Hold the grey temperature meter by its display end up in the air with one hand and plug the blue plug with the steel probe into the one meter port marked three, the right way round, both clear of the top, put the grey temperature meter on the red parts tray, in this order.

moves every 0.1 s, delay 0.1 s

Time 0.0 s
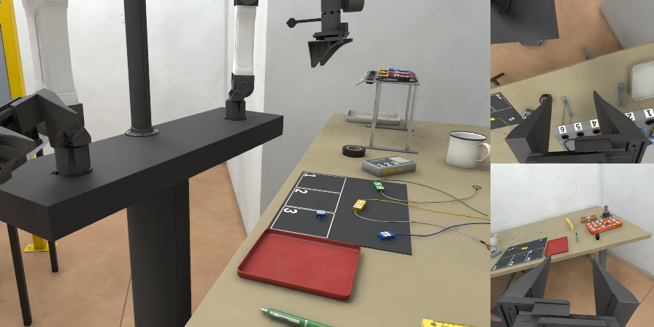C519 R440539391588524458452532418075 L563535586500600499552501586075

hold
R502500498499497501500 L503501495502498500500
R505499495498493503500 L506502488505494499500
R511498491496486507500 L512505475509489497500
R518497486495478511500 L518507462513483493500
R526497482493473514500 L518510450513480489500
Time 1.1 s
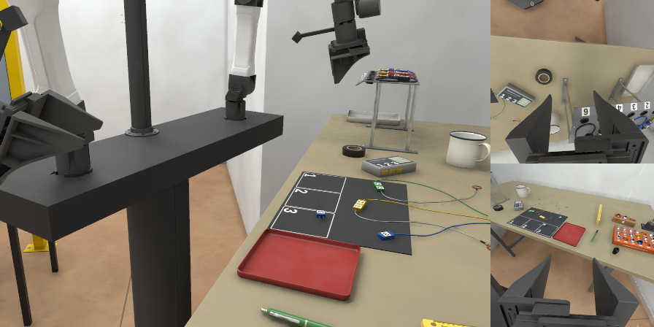C519 R459537379588547505503506400075 L572542553523595522511475596075

R554499491485470512500 L514515441502484482500
R558500495484471511500 L516516440501485481500
R561500500483472509500 L517517440500486481500
R561500505483473508500 L519518442499487481500
R561499510484474506500 L519521442497489482500
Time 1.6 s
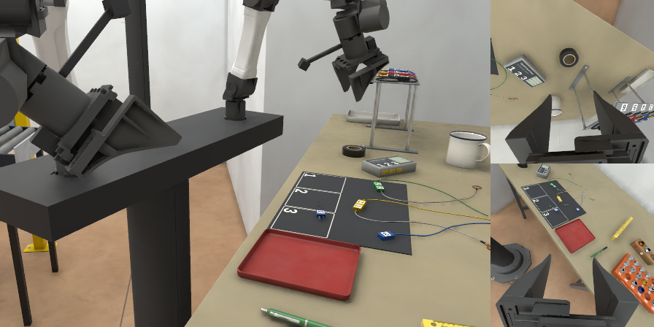C519 R485537376570565528548485414075 L579549526542585532480474595075

R559499515484476505500 L517524443495491483500
R558499520484478504500 L514526443493492483500
R557499525485479503500 L511528442492492483500
R555499529485479502500 L509532448492493485500
R553499532485480501500 L509537459492495487500
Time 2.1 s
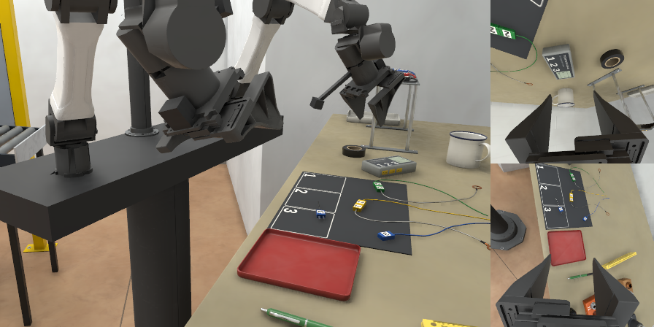C519 R513536384554577532577470444075 L586560499559574532462491592075

R551499535486481500500 L508534474495497491500
R549499538486482500500 L507527487497498495500
R546499541487483499500 L505517496
R542498542487484498500
R533499537490486498500 L502503501
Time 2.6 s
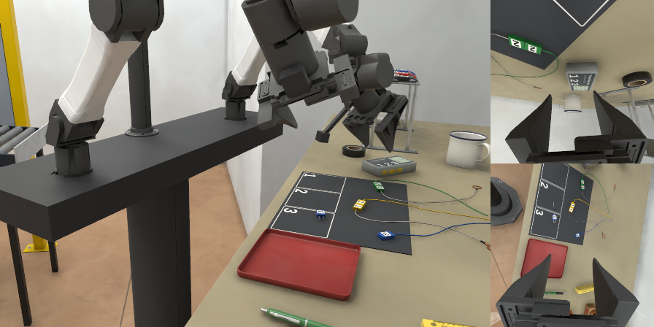C519 R537534402547584529588459476075 L588572491565570529458501591075

R523500528493490498500
R513501517496494499500
R505501508
hold
hold
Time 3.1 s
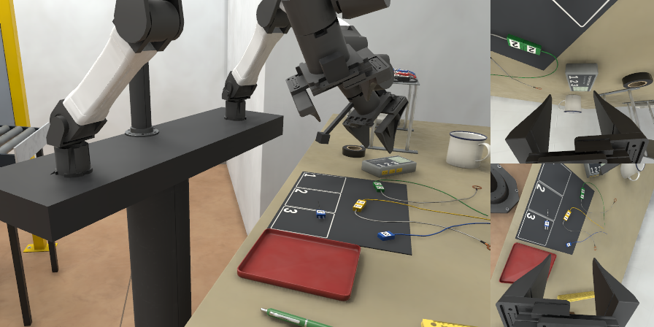C519 R545534411546585527589455490075 L589573491565570530458501591075

R500502500499500501500
L501504503502500500500
L501508506504500500500
L501515512507500500500
L501520516508500501500
L503523515507500501500
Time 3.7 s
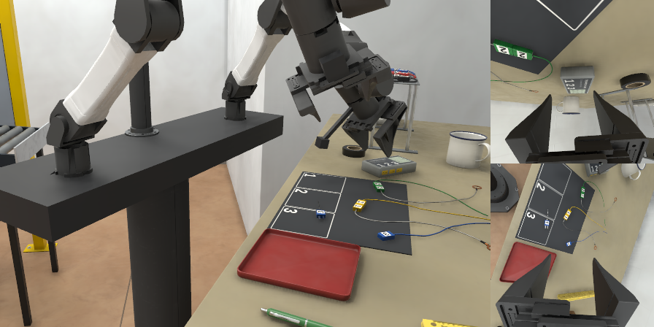C519 R545534412546585526589455491075 L589576494564569533458495591075

L504523510505500500500
L505520507
L505517505
L504512503
L503508501
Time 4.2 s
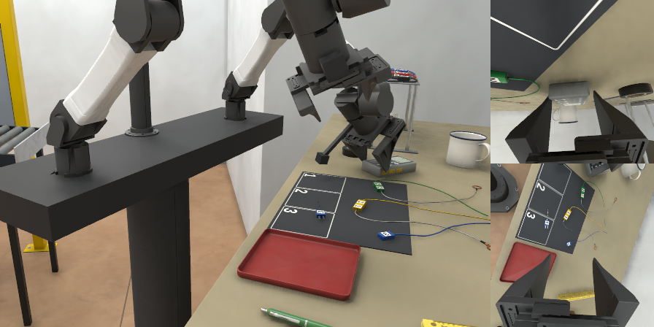C519 R545534411546585526589455491075 L590586497564568537458491590075

hold
L501502501
hold
L501501501501500500460
L501501501501500500460
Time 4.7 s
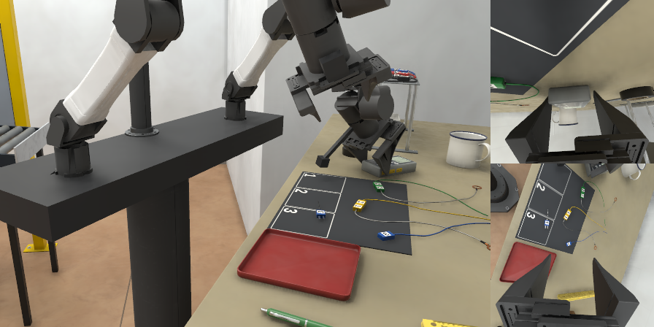C519 R545534412546585526589455491075 L590587497564568537458491590073

L501500501501500500460
L501500501501500500490
L501501501500500500490
L501501501500500500490
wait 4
R501506500 L499494501
R503511502 L499486500
R508517503 L498472499501501500500
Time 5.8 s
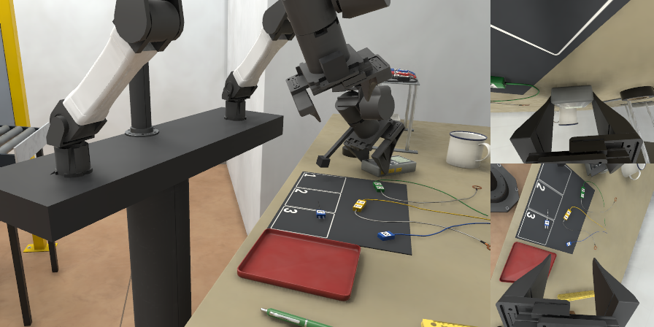C519 R545534412546585527589455491075 L590587497564568537458490590066

R511520504 L497461496500502500500
R511518504 L494462489500508503500
R508515503 L490471481500515506500
R505509502 L488484476500521508500
L488493475500523508500
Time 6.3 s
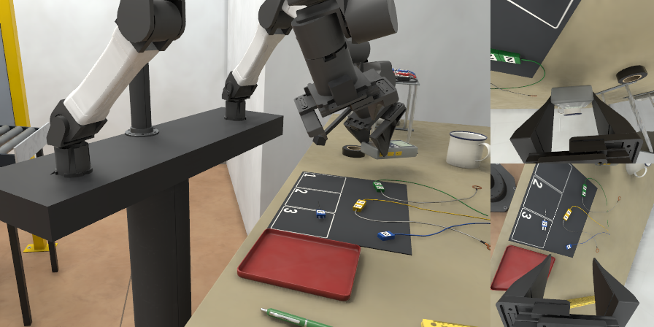C519 R549542413546585527589455491075 L587574494563571532467487594066

L489497473500524507500
L490498473500525505500
L491497473499526504500
L491496473499526503500
L491494472499526502500
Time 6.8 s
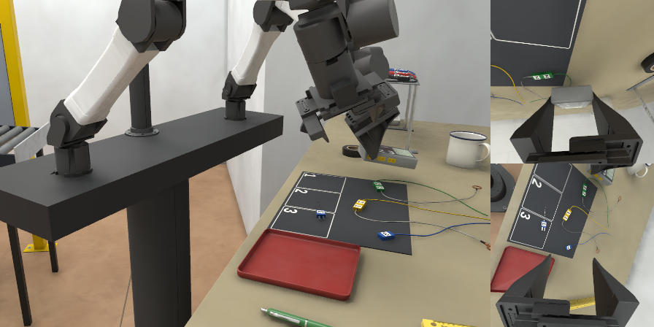C519 R549543414546585527589455491075 L581574483560579508508485598066

L492494472499526500500
L492493472498526499500
L492492472498526498500
L493490472497526497500
L493489472497526496500
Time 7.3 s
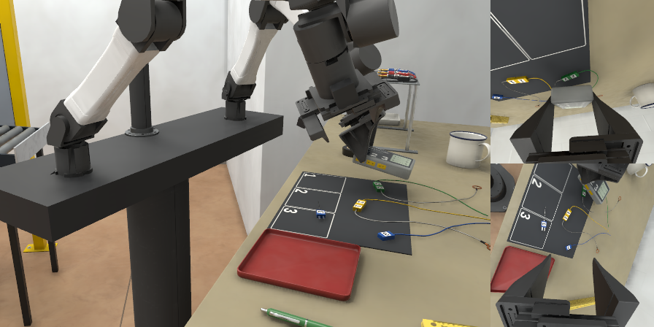C519 R549543414546585527589455491075 L575573471555582483548485586066

L493488472497526495500
L493488471496526494500
L493486471496525493500
L493485471495525492500
L493484471495525491500
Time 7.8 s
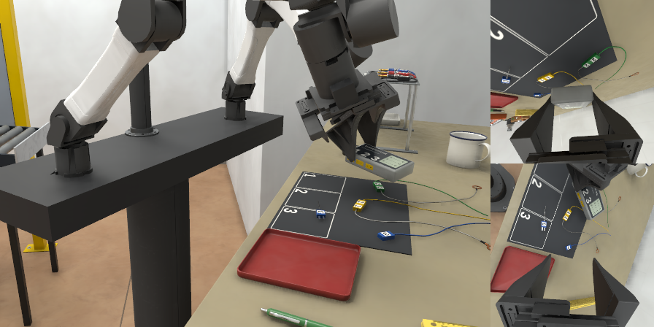C519 R549543414546585527589455491075 L571570460547579460578483560066

L493483471495525490500
L492481471494524489500
L491480471493524488500
L491479471493524487500
L491477471493524487500
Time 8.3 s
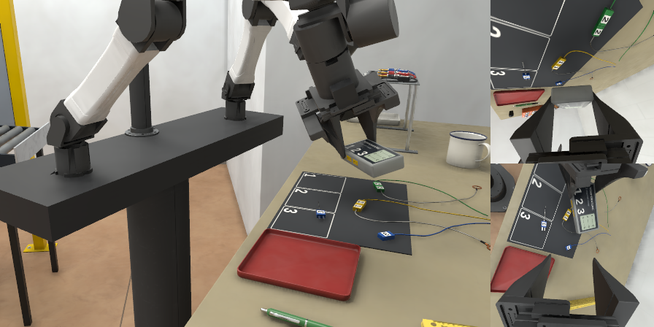C519 R549543414546585527589455491075 L566565450537572441593473526066

L491476472492523487500
L491476474492521487500
L493479478492517489500
L495482483493512491500
L498485488
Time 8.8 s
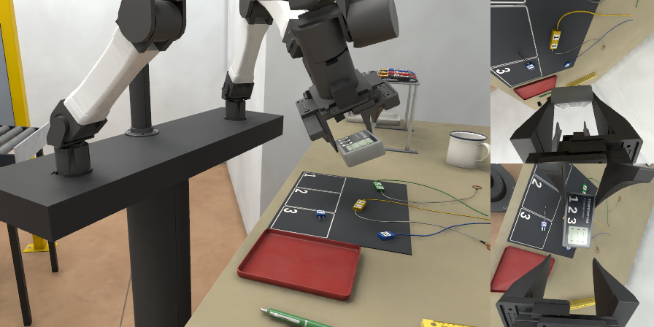C519 R549543414546585527589455491075 L561559440525562426591458496066

hold
hold
R502503502499503500500
R504505505499505500500
R507508507499505500500
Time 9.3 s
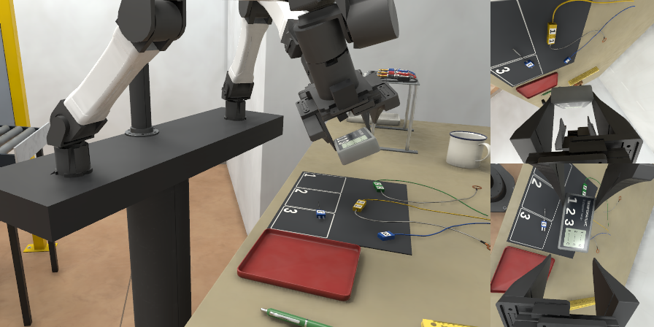C519 R550543414546585526589455491075 L560558439523561424589456492066

R509512507499505500500
R510515506
R509516505
R509514503
R507514502
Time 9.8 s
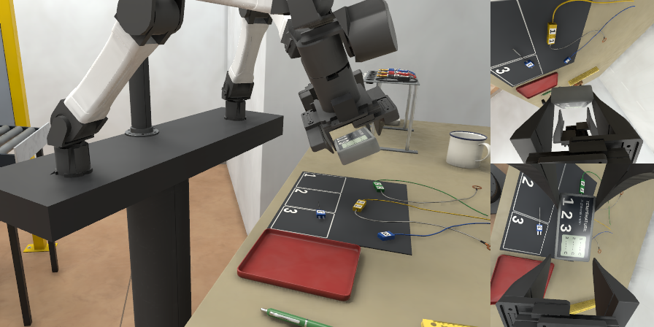C519 R553549417547585523588455486075 L560558439523561424589456492066

R505510501
R503507501
R502505500
hold
hold
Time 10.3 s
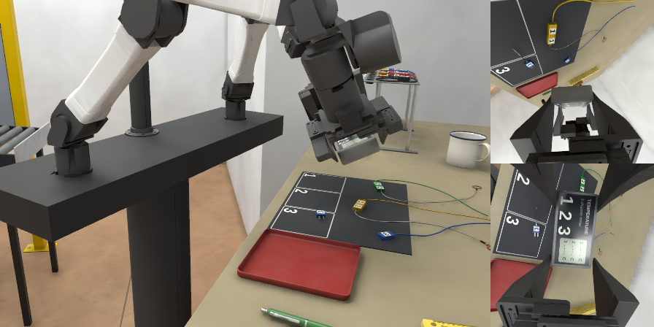C519 R555552418547585523588455486075 L560558439523561424589456492066

R501502500500501500460
R501502500500501501460
R501502499500500501460
R501501499500500500490
R501501499500501500490
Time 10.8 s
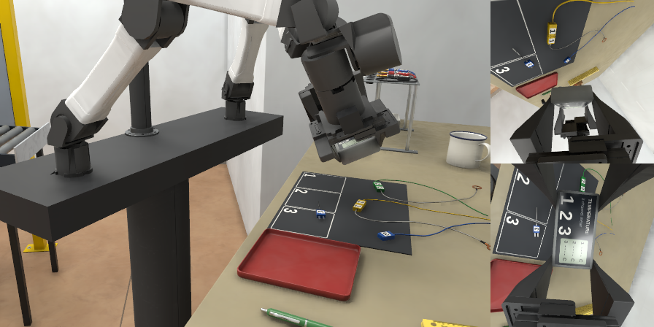C519 R555553418547585523588456486065 L560558439524561424589456492066

R501501500500501500490
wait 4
R502498499500501499500 L501492494496501498500
R502496500 L500495495498501499510
L500496495
R502496500
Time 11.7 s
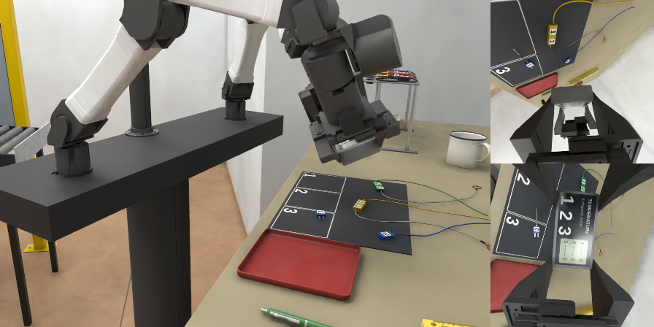C519 R555553418547585523588455486066 L560559439524561425589456492068

R503495500501500498500 L500497497
R503495501
L498495501
L496491504
L493484511
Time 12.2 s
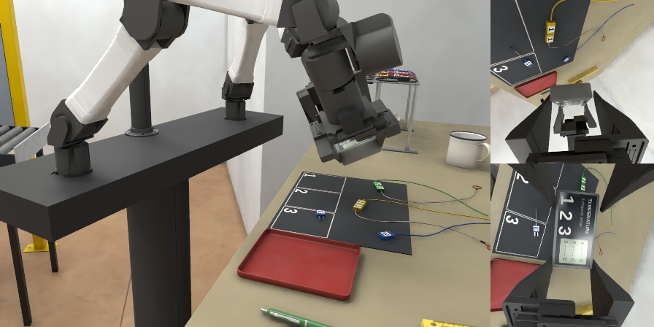C519 R555553418547586522588455486066 L560558439524560424589455492075

R501496501501501499500 L491481518500501500461
R498497496500503500500 L488484522502501504500
R493497489500507502500 L485492519504501509500
R485496479498512506500 L482511504506500517500
R477495469497517509500 L481530489508499522500
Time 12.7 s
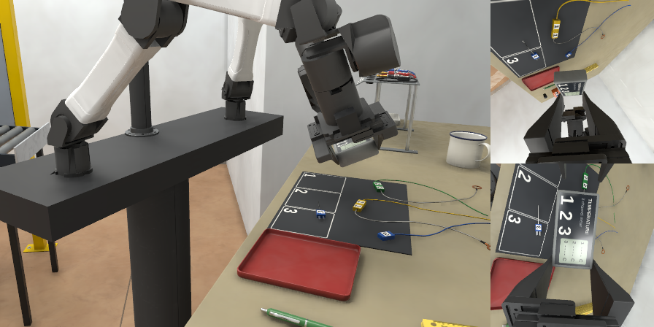C519 R554553416545587520589457484066 L556551446521562424591459491036

R470496464495520511500 L482543481509497524500
R466496463495521511500 L482548481510496524500
R463496464495521511500 L485547484508497519500
R463495467495520511500 L488543487506498514500
R470495475496516508500 L493533491
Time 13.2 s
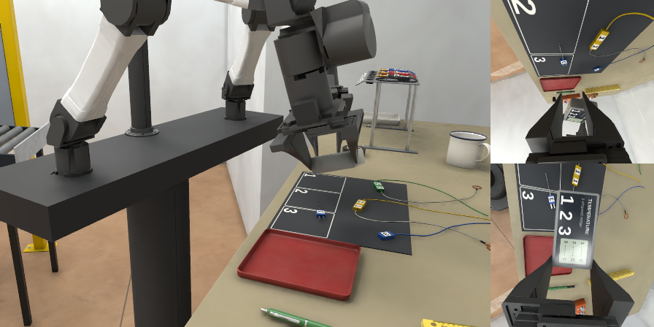C519 R539553399531595500587471460066 L548568439500575434599493492036

R480496484497511505500 L496522494
R490496492499506502500 L498511496
hold
L499502498500500501500
hold
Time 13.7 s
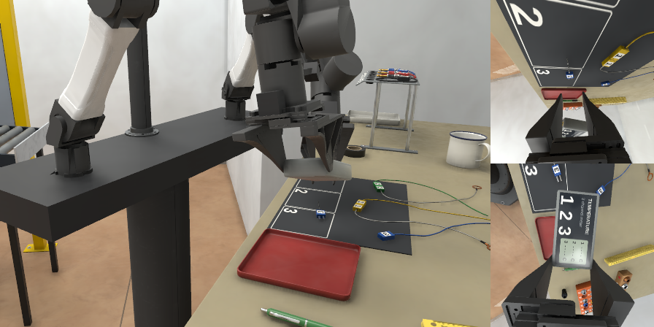C519 R530553392520598491582478448066 L547578437496577436600499493036

hold
L498504498501500501500
L497509497502501501500
L496516494505501500500
L496522493506501500500
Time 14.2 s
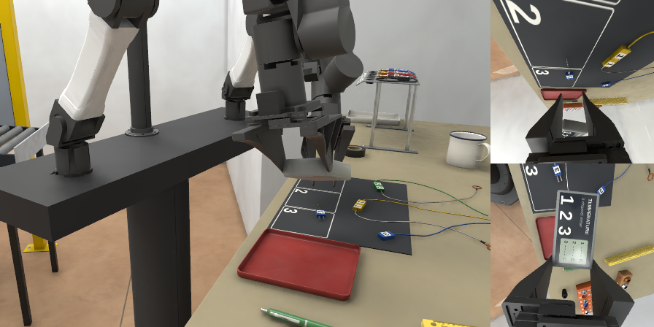C519 R530553392520598491583478448066 L547579436496577437600500493036

L497524493505501500500
L498522495
L499518496
L500515496
L501510496500500499500
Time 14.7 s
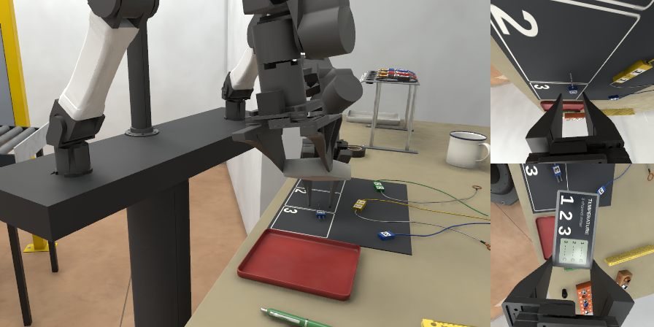C519 R530553392520598491583478448066 L545588433494581442600501491036

L501507497
L501504497500500499464
hold
hold
hold
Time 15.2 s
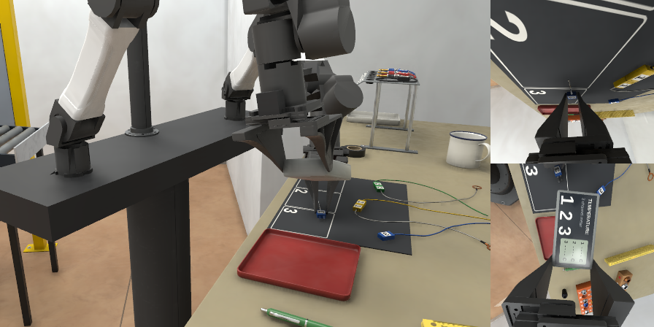C519 R530553392520598491583478448066 L546590432495581442600500492015

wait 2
L499497501
L498489501500499500500
L496477501500495500500
L494467499499490500500
L491471496499483500500
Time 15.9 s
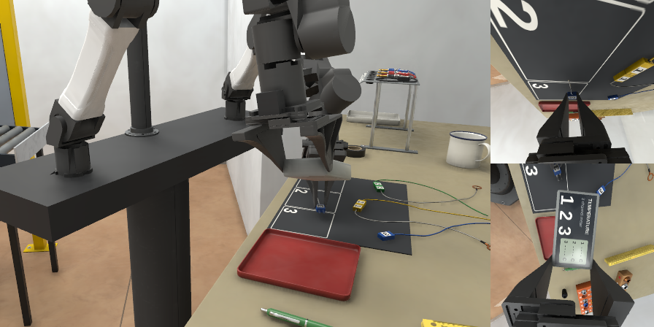C519 R530553392520598491583478448066 L545585432498581441600500495015

L488481493498478500500
R503496501 L487489492497476500500
R505496502500501498500 L486491491495476500500
R508496502 L486490489494476500500
R510496504499501498500 L487490488492476500500
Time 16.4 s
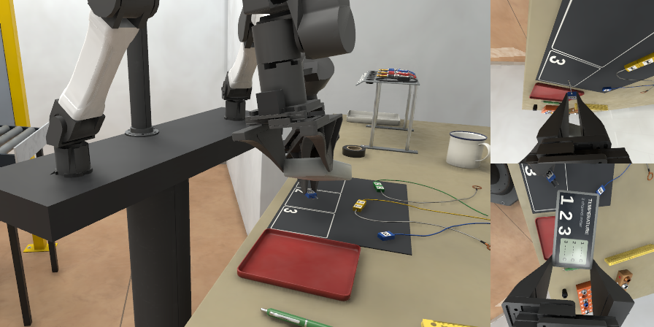C519 R530553392520597491582478448066 L539578429518578440596501529015

R512498505499500498500 L487489489490476501500
R512499506 L487488489489477501500
R513499505499500498500 L487487489488477501500
R513499505 L487486489487478501500
R513499505 L487485490486479502500
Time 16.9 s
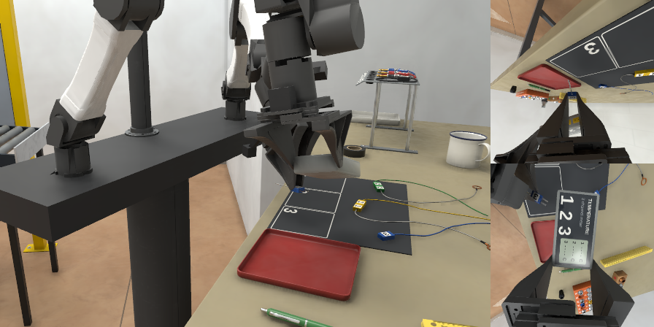C519 R534553395521597489582476449066 L533574424540569440578509562015

R513499506499500498500 L487484490485480502500
R512499506 L490484490484481502500
R512499506499501499500 L494483490485482502500
R510499504499501498500 L500485490489487502500
R507499503 L505488491493493501500
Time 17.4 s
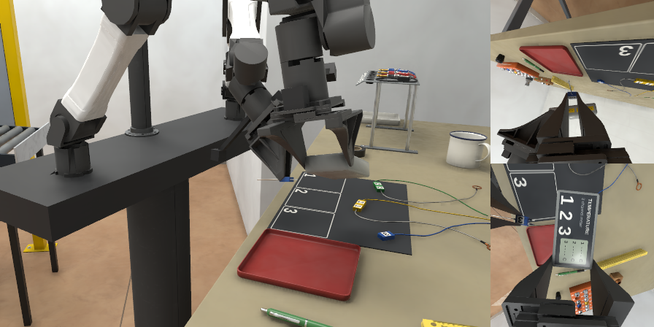C519 R539553397521597487582475449066 L528568419556557440556528578015

R505499502 L506494495
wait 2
L501501499
hold
L503499498
L506497497499499500500
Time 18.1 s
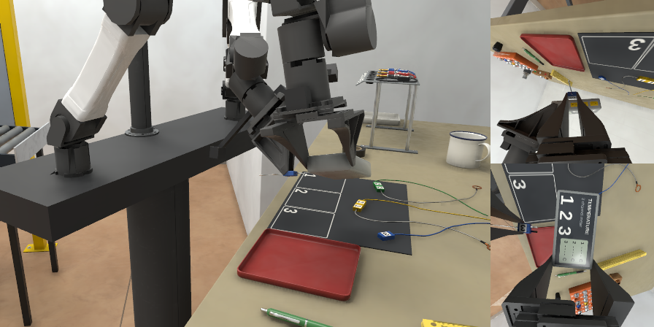C519 R539553398522597487583475450066 L529566418557555440553531579015

L509496496498498500500
L512496495498498499500
L511497495
L510497495499499500500
L507497497
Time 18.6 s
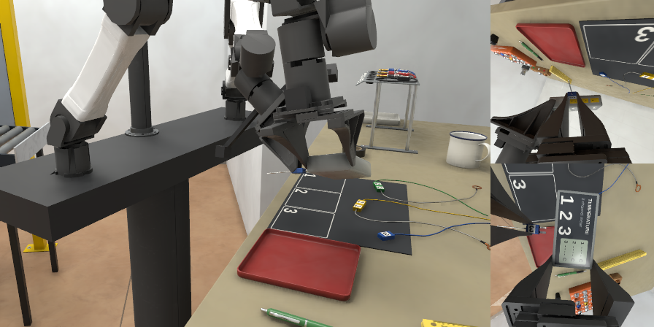C519 R539553398522597487583475450066 L533564416559554440552533579015

L505499498
hold
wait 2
L500502500501501500500
L500503500
R502499500500500499500 L501502499
